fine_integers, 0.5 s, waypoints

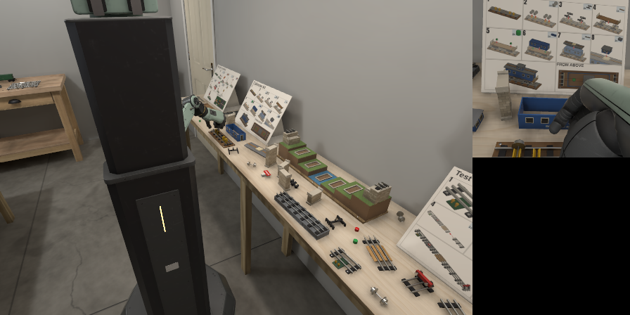R 518 -433 78, 48 -16 -86, -29 -96 1, 33, tips 20 20 149, 20 92 150, 8 52 90, -13 48 79. Base. Camera -869 32 692, 80 -34 -50, -40 -92 -1
51842,-43304,7765,29183,-4212,7901,3320,1955,1989,14863,1952,9220,14970,807,5217,8961,-1341,4829,7934,0,0,0

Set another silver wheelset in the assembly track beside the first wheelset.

32456,-42495,9102,25807,-11601,6899,3326,1967,1921,14863,1955,9176,14981,807,5197,8920,-1342,4820,7933,-1,0,0
